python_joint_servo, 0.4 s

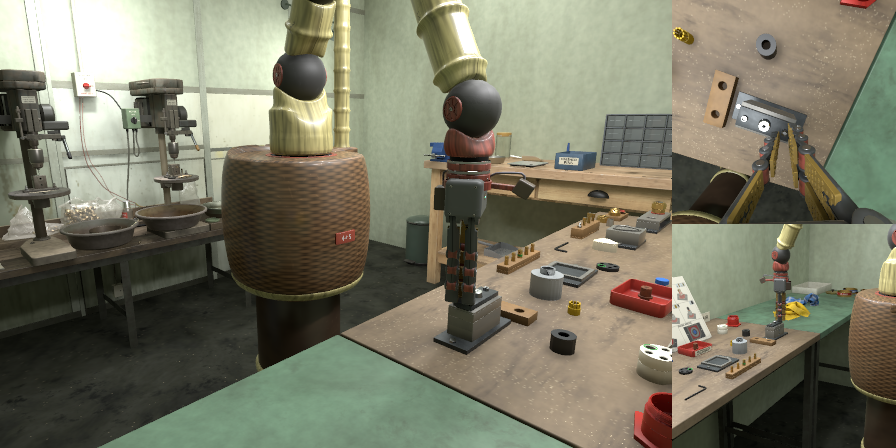R joints 10 28 37 87 0 28 144, 587 -96 907, 1 0 -100, 43 -90 0, 14. Torso joints 341. Base. Camera 963 -682 1174, -74 63 -23, 65 76 -1
arm.servo_j([0.173, 0.481, 0.642, 1.520, 0.003, 0.486, 2.517])
arm.gripper.move(0.014)
torso.move(0.341)
base.move(0.000, 0.000, 0.000)

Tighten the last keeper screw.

arm.servo_j([0.176, 0.498, 0.634, 1.498, -0.004, 0.506, 1.595])
